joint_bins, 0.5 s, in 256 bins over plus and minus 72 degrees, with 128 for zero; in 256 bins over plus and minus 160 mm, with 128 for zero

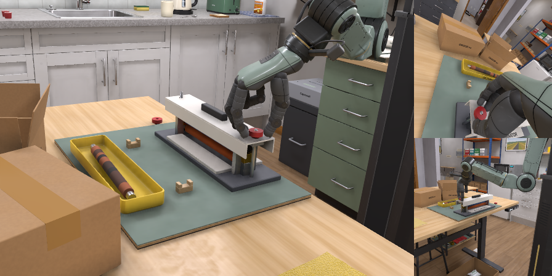R joints -49 1 109 -31 -89 53, 452 280 127, -1 -1 -100, 99 -17 0, 29, tips 20 32 148, 31 80 149, 8 79 149, -14 52 68. Torso joints 769. Base. Camera 714 1079 421, -19 -91 -36, -98 18 5

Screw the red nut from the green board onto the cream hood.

148 120 136 170 152 55 82 128 128 128 128 129 129 128 128 128 128 126 136 128 128 128 128
